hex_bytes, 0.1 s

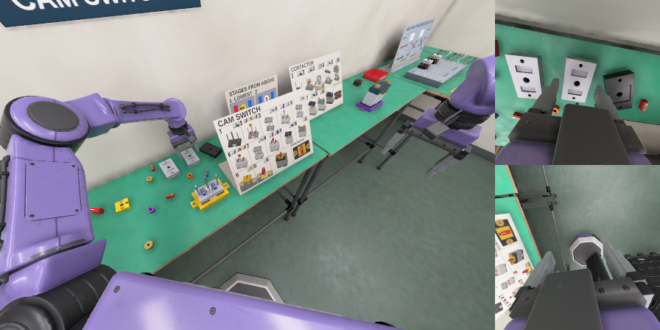R 426 328 289, 0 100 0, 65 0 -76, 94. L -267 539 521, 0 100 0, 82 0 57, 69. Base. Camera 586, 0 77 63, 100 0 0

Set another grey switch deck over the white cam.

80080080080080080000080E7FE848800800800453800800800
